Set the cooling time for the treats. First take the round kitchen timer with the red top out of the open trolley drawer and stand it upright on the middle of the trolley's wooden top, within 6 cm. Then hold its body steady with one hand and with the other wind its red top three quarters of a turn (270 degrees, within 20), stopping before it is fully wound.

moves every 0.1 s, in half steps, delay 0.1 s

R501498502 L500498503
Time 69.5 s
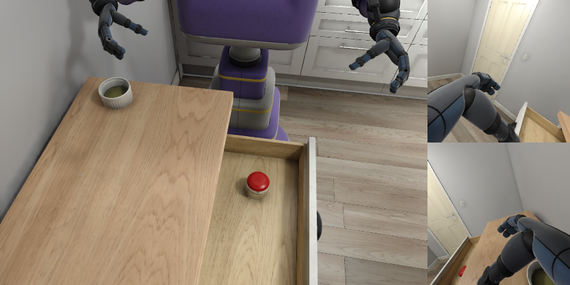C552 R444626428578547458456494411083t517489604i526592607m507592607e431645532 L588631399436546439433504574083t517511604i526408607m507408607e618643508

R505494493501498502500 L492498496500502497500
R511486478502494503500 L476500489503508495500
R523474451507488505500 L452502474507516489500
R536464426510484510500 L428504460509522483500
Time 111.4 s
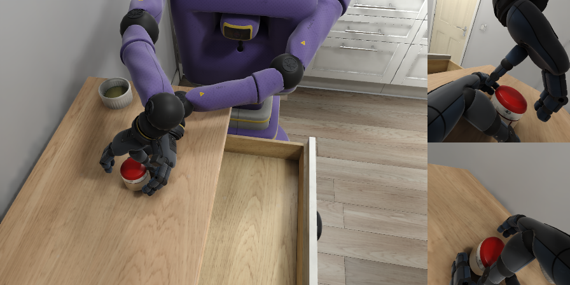C552 R448658356500600500400499509083t516489604i526592607m507592607e452617428 L451670359422541453448501586083t517511604i526408607m507408607e543647422

R505442511494496499500 L542476529e551502473
R502438516490492500500t501501501 L551468531i500501500e557504472
R499446523485486499500t500506503e431474514 L549470531i500499500e552504477
R500452527483484498500e427468520 L546468528e547500481
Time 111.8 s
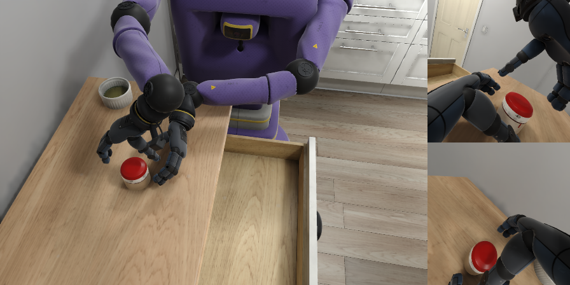C552 R449648357500600496400500505083t517482602i526592607m507592607e445612429 L459666364422541453449501586083t517511604i526409607m507409607e554647417

R502450533481482498500e427462528 L546460530e547496481
R503448538477476499500t500502501e424454537 L553454532e549492480
R503454536479478499500e437458536 L548456530
R502468526485484497500e461470526 L534466521502500500500
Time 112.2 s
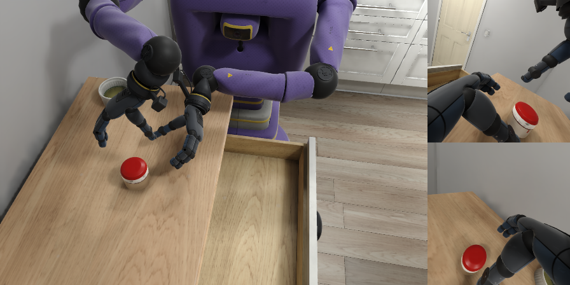C552 R449637363502598481400500490083t517488604i526592607m507592607e428603436 L469658370422541453449501586083t517511604i526408607m507408607e565647413

R503482514491492498500 L517480512
L507492504
hold
hold
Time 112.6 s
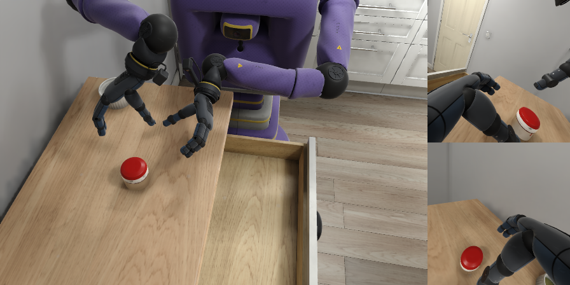C552 R449633367505596474401500483083t517488604i526592607m507592607e421599440 L474653373422542453449500586083t517511604i526408607m507408607e569645412

hold
hold
hold
R500498502
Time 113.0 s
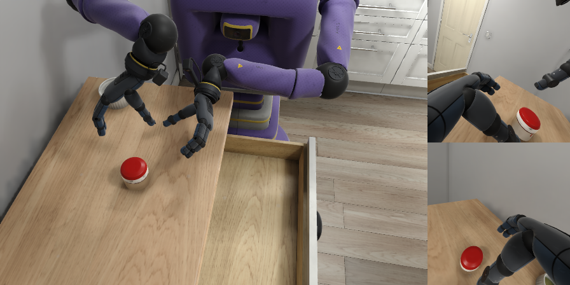C552 R449633367505596474401500483083t517489604i526592607m507592607e422599440 L474653373422542453449500586083t517511604i526408607m507408607e569645412

L500496502
hold
hold
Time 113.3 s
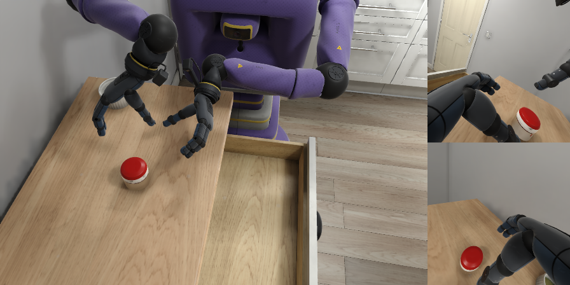C552 R449633366505596474401500483083t517489604i526592607m507592607e421599440 L474653373422542453449500586083t517511604i526408607m507408607e569645412

L500498502
hold
hold
hold
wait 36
done
